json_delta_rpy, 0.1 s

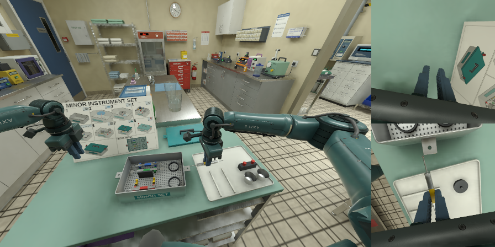R 424 -181 100, 0 -1 -100, 100 -1 1, 9. L 562 337 124, 1 0 -100, 99 -11 1, 16. Base. Camera 116 -19 517, 81 -18 -56, -22 -98 0

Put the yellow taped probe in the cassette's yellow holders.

{"right": {"position": {"x": 0.8, "y": 21.5, "z": 4.4}, "rotation": {"roll": -0.1, "pitch": 0.0, "yaw": -0.4}, "grip": 0.00}}
